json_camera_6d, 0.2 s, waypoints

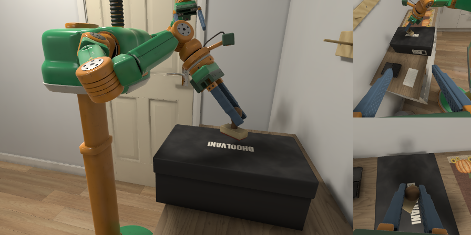R 142 0 494, 59 81 -1, -44 31 -84, 26. L 56 -332 811, 16 86 -48, -99 16 -3, 80. Camera 1264, 1 -94 -35
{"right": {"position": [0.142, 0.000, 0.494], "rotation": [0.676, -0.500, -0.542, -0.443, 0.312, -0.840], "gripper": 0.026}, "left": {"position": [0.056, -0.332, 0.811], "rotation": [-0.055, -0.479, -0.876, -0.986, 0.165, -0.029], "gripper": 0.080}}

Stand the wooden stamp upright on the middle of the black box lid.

{"right": {"position": [0.135, 0.015, 0.490], "rotation": [0.678, -0.495, -0.543, -0.448, 0.308, -0.839], "gripper": 0.000}, "left": {"position": [0.056, -0.332, 0.811], "rotation": [-0.055, -0.479, -0.876, -0.986, 0.166, -0.029], "gripper": 0.080}}
